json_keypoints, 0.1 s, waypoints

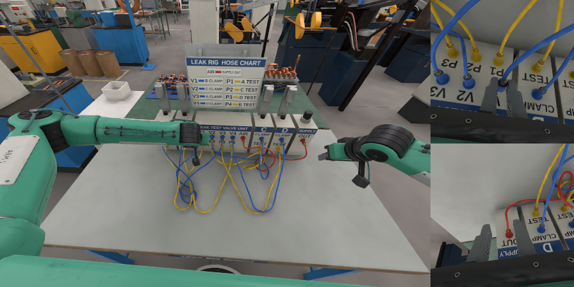R 532 -379 1013, 50 0 -86, -1 100 0, 34. L 642 117 954, 63 2 -78, -3 100 0, 14. Base. Camera 136 4 1460, 70 5 -71, 7 -100 0
{"right": {"points": [471.4, -379.8, 1117.1, 532.1, -406.3, 1013.5, 531.8, -352.5, 1013.5]}, "left": {"points": [566.5, 115.1, 1047.1, 641.4, 134.1, 953.8, 642.3, 100.3, 953.7]}, "base": [0.0, 0.0, 0.000]}

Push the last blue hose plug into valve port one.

{"right": {"points": [471.0, -378.8, 1117.5, 531.7, -405.3, 1013.9, 531.4, -351.6, 1013.9]}, "left": {"points": [579.3, 108.3, 1034.4, 654.9, 119.2, 941.3, 655.1, 99.2, 941.3]}, "base": [-0.2, -0.2, 0.000]}
